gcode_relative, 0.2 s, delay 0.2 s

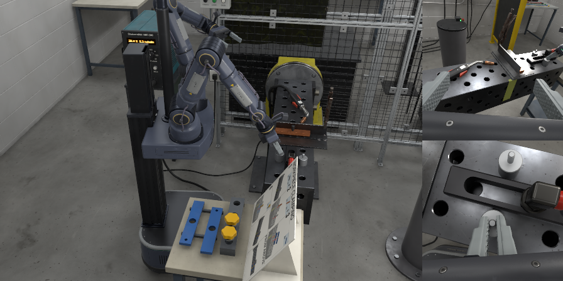R 471 -262 173, 46 10 -88, 21 -98 0, 9. L 263 339 426, 76 -57 -30, -58 -81 6, 110. Base. Camera 277 -1718 1177, -5 83 -55, 100 5 -2

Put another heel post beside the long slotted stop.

T1 G91 G1 X0.0 Y0.0 Z-0.9 A0.0 B0.0 C0.0 S0.0
